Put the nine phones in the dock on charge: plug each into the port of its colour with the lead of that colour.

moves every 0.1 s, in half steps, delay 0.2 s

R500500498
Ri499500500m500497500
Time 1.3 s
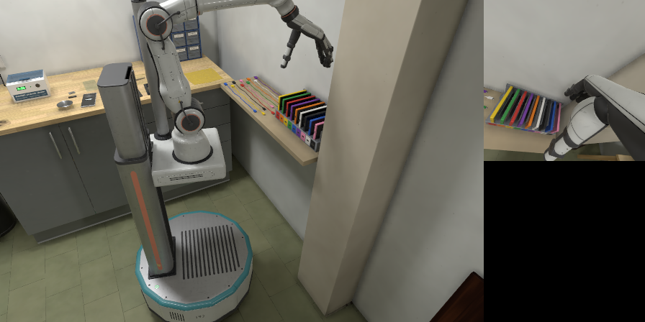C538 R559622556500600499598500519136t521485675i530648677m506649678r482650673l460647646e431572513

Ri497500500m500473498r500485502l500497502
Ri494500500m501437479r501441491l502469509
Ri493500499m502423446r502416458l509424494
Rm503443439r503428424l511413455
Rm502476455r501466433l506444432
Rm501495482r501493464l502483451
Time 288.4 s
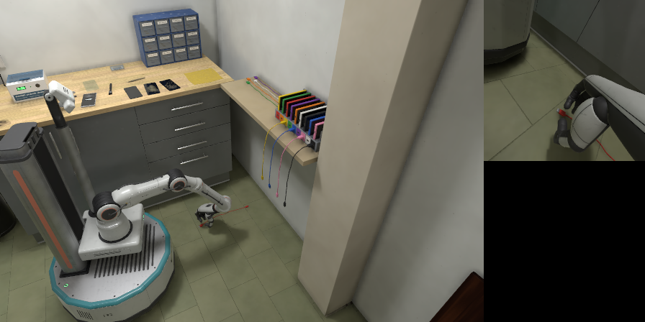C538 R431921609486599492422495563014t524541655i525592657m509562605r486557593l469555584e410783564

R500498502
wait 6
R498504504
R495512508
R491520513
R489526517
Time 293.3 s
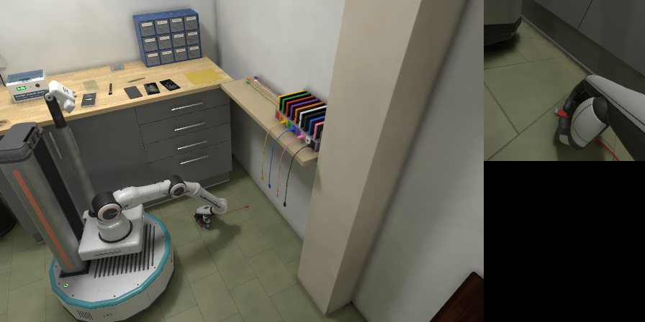C538 R425936619486599492424495564005t525547655i525585657m509561605r486557594l470556584e406798569

Rt500500499i500499499
Rt500503497i500496497m500500497r500500497l501500498
Rt501507495i501493495m500499495r500500496l501500496
Rt501509496i501492496r500500496
R500494500i501491496m500500495r500500496l501501496
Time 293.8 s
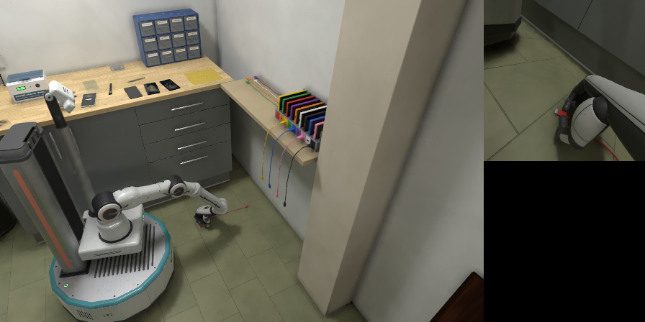C538 R425936619486599492424495564001t525549655i526581656m509562605r486557593l470556584e406798569

R500490500m500500495r500500496l501501496
R500482500t501510496r500500496
R500478500m500500496r500501496l500501497
R500482500m500500496r500501496l500501497
R500490500
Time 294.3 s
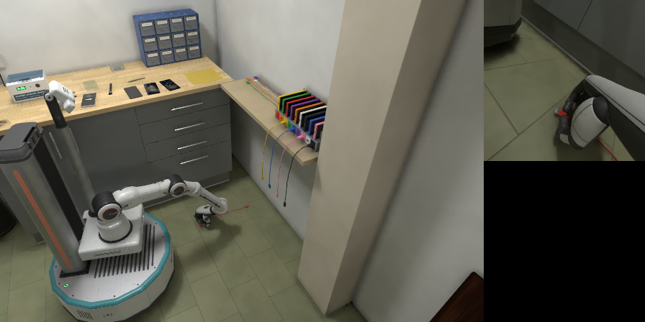C538 R425934619486599492424495564000t525549654i526581656m509561597r486557587l470557578e407796569

Rm500501496r499501496l500501497
hold
hold
R500494500m500502498r500502499l500501499
R500490500
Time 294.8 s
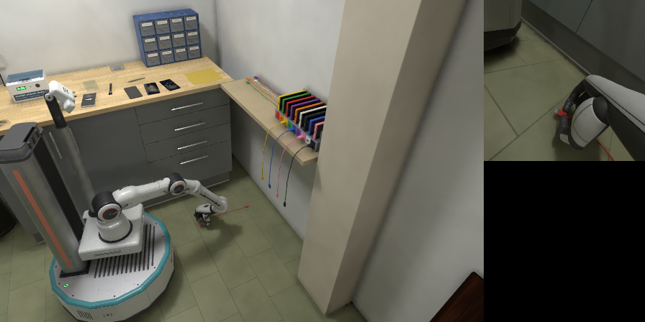C538 R425932619486599492424495564001t524549654i526581656m509562591r486558581l469558573e407794569

R502482500
R502472500500502500500r499502499
R506458502500506500500
R510446501500508500500
R514432501500510500500
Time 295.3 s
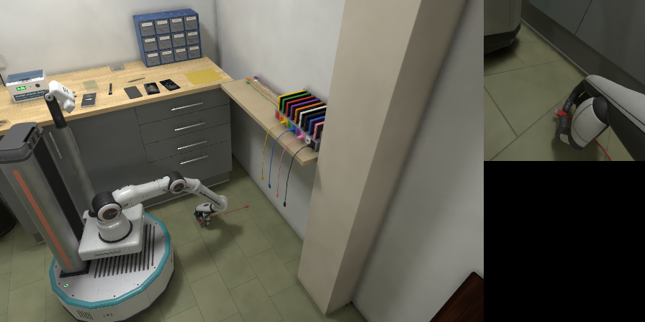C538 R426929619486599492424495565002t524549654i526581656m509564589r486560580l469559572e407790569

R516420503500512500500
R520410502500516500500
R524404502500518502500
R526398504500520502500
R528394504500522502500
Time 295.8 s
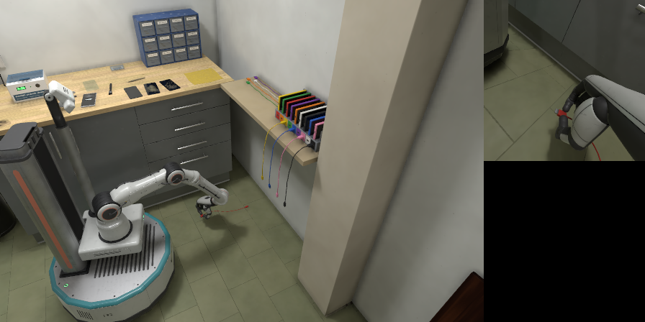C538 R429910620486599494432495573002t524549654i526581656m509564589r485561580l469560572e407772566

R528394504500522500500
R528394504498520500500
R529394506498522502500
R528398504500524502500
R528398500500526500500
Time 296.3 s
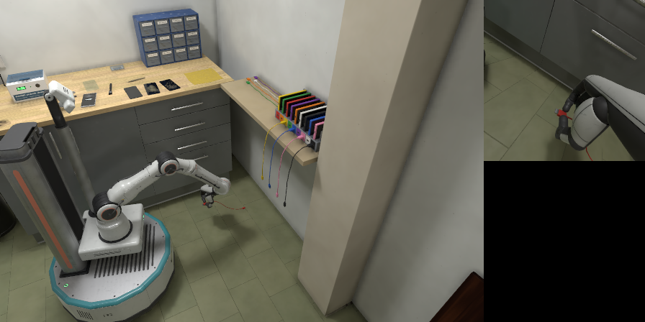C538 R437882621486599497447495585002t524549654i526581656m509564589r485561580l469560572e403751560

R528400498500528500500
R526404498500532500500
R526408496500534500500
R526410494500538500500
R523414492500540500500
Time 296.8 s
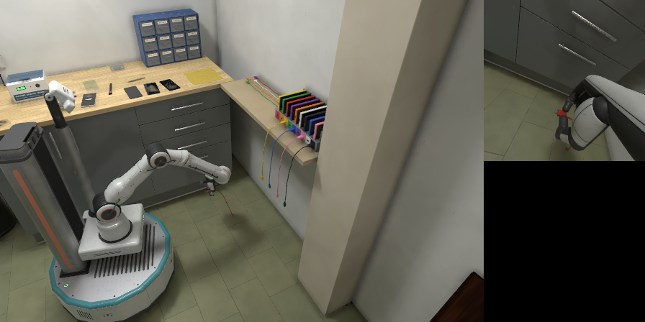C538 R444856622485599501472495596002t524549654i526581656m509564589r485561580l469560572e395733553

R523414492500542500500
R523416492500544500500
R523416490500544500500
R523416490500544500500
R521420488500544498500
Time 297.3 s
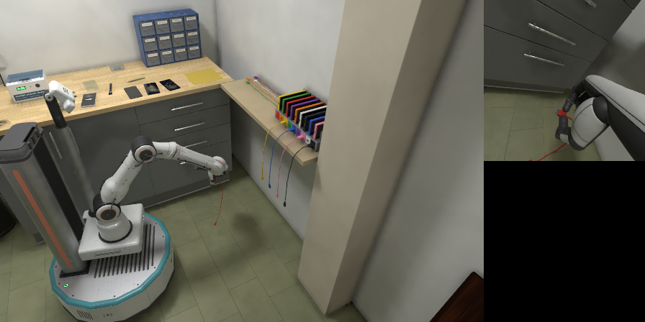C538 R451833621486599507510495599002t524549654i526581656m509564589r485561580l469560572e383718544

R519424488500544498500
R517432487500542498500
R515440483498540500500
R510448479498540500500
R508456477500538498500
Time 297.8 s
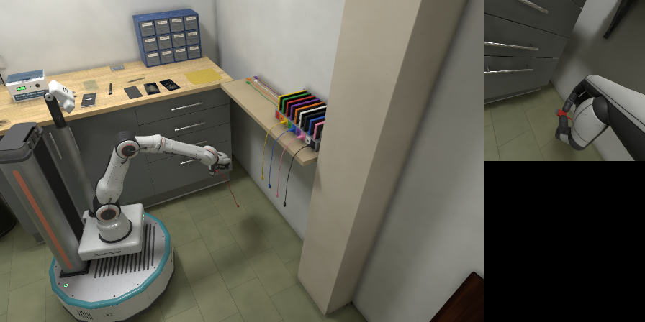C538 R457812618490599512550494587002t524549654i526581656m509564589r485561580l469560572e368708538

R506462475500538498500
R502468474498538500500
R500474472498536500500
R502474472498536498500
R502474472498538498500
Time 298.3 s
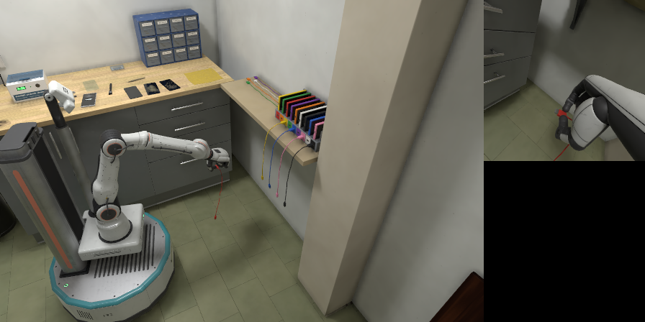C538 R460801612495599516578494562002t524549654i526581656m509564589r485561580l469560572e356702533

R500474472496536500500
R500476472496536500500
R502476470496538500500
R502476470498538500500
R501476468498538500500
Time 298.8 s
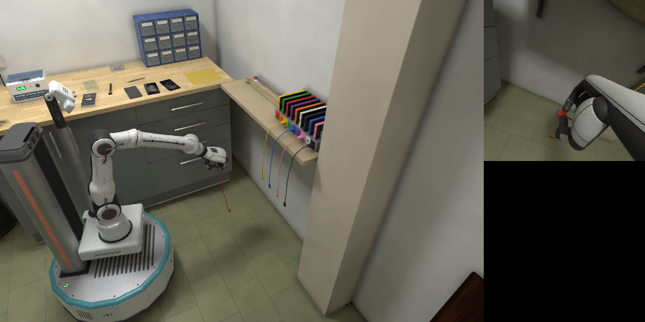C538 R461794605501599517595494532002t524549654i526581656m509564589r485561580l469560572e347700529

R499478464496538500500
R495480460496540500500
R492482454496542500500
R490484449496542500500
R487486443496542500500
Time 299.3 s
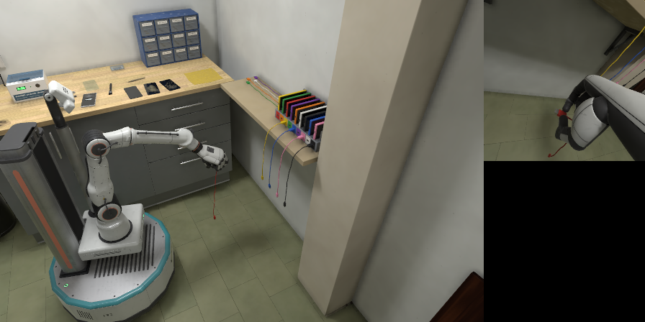C538 R461788596506598516600494495002t524549654i526581656m509564589r485561580l469560572e342699527

R487488437496544502500
R485490433496544502500
R483492435496544502500
R481492433498546502500
R483492433496546502500
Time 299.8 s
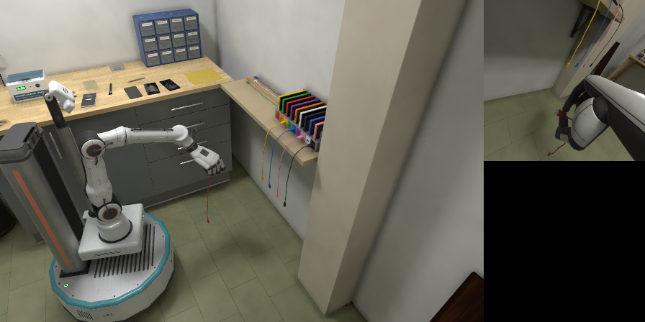C538 R459784580512598512590494457002t524549654i526581656m509564589r485561580l469560572e338698524

R483492433496544502500
R483492437496542502500
R485494441496540502500
R488494451496534502500
R489496461498528504500
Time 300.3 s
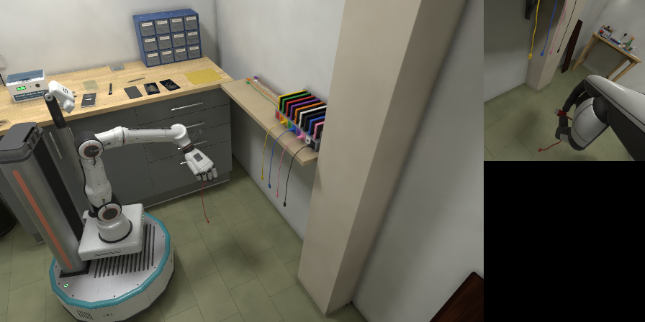C538 R455782562516598507565495424002t524549654i526581656m509564589r485561580l469560572e336698523

R491496469498522504500
R494498478496514502500
R497498486498508502500
R497498492498504500500
hold
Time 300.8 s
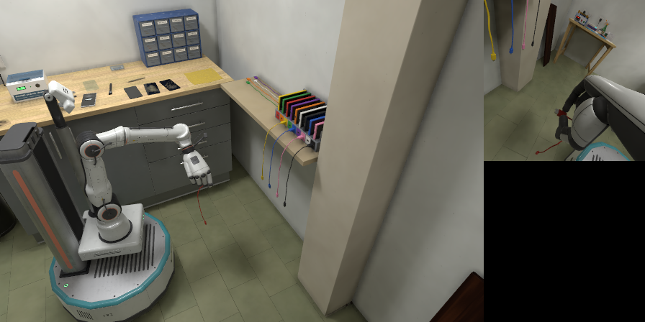C538 R453780552516599503545495411002t524549654i526581656m509564589r485561580l469560572e338698524

R500500500
R500500500
hold
hold
hold
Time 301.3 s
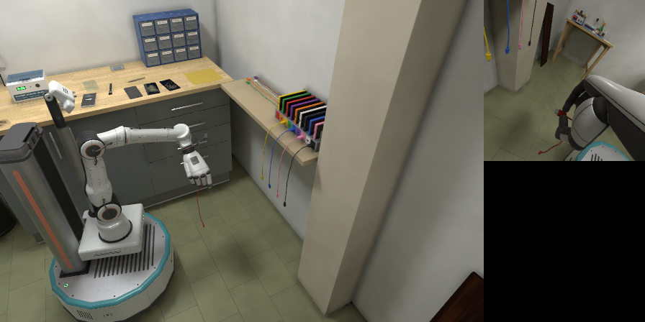C538 R453780551516599501544494410002t524549654i526581656m509564589r485561580l469560572e338698524

R498500498
hold
R498498498
hold
hold
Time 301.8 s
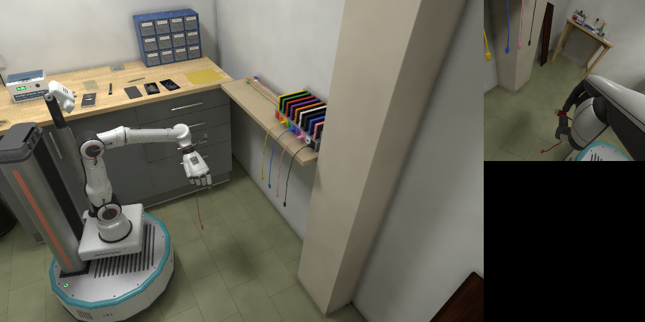C538 R452780551516599501544494410002t524549654i526581656m509564589r485561580l469560572e338698524

hold
hold
hold
R500498500
R500492500e500494500
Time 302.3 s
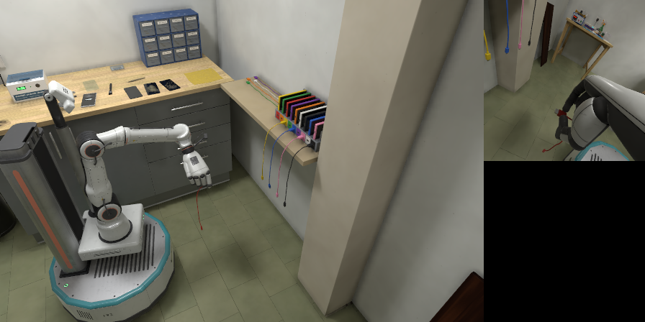C538 R452780551516599501544494410002t524549654i526581656m509564589r485561580l469560572e338698524

R500484498e500486500
R500476498e500478500
R500472500e500470500
R498466500e500464500
R498460498e500460500
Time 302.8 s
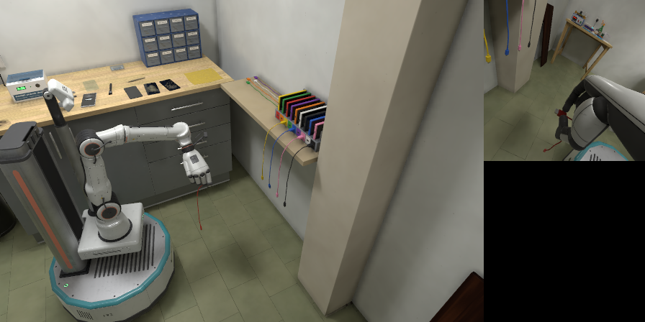C538 R452777551516599501544494410002t524549654i526581656m509564589r485561580l469560572e338696524

R500452498e500458500
R500448498e500458500
R500448500e498458500
R500456500e500460500
R500458500e500460500
